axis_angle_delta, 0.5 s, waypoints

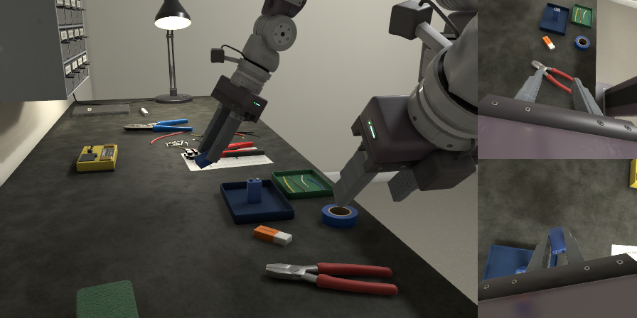R 557 -236 94, 49 -1 -87, 34 -92 20, 25. L 439 186 168, 0 -70 -71, -100 0 0, 54. Camera 666 584 344, -19 -93 -31, -98 20 -1

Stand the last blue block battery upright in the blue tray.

right position: -2.5 4.3 2.5; rotation: -0.53 0.52 0.67 32.7; gripper: 0.0
left position: 0.0 0.0 0.0; rotation: 0.97 -0.14 0.18 0.1
